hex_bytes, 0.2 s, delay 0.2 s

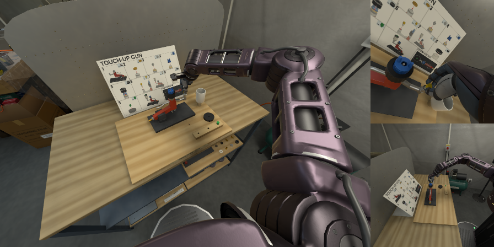R -2 368 515, 1 100 -1, -28 1 96, 5, tips 12 30 104, 20 48 105, 5 47 106, -8 36 47, -18 35 43. Base. Camera 1380, 0 77 64, 100 0 0

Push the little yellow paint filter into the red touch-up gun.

800803804800800800C6E7FE7B08018028477FE8008597FE80580880C800800800800800800
